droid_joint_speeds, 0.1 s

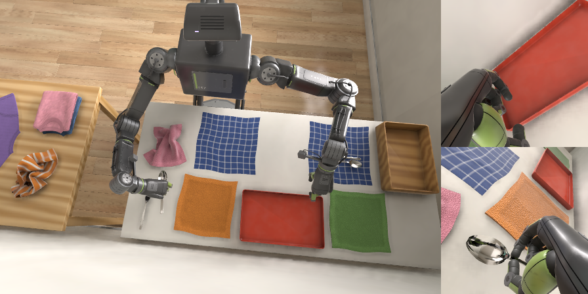R joints 56 28 -30 75 82 -101 -61, 525 -175 51, -1 1 -100, -4 100 1, 0, tips 17 36 106, 20 53 108, 6 45 64, -10 41 58, -22 41 52. L joints 39 82 -26 105 74 -70 20, 469 444 120, 0 1 -100, -100 0 0, 24, tips 17 -20 106, 16 -74 108, 6 -44 74, -10 -40 66, -21 -39 59. Torso joints 320. Base. Camera 640 90 1125, -29 -3 -96, -10 99 0

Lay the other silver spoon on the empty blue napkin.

[-0.14, 0.03, 0.04, 0.31, -0.08, 0.13, 0.40, 1.00, 0.000, 0.000, 0.000, 0.000, 0.000, 0.000, 0.000, 0.000, 0.000, 0.000, 0.000, 0.000, 0.000, 0.000, 0.000, 0.00, 0.00, 0.00, 0.00, 0.00, 0.00, 0.00, 0.74, 0.000, 0.000, 0.000, 0.000, 0.000, 0.000, 0.000, 0.000, 0.000, 0.000, 0.000, 0.000, 0.000, 0.000, 0.000, 0.000, 0.000, 0.000, 0.00]
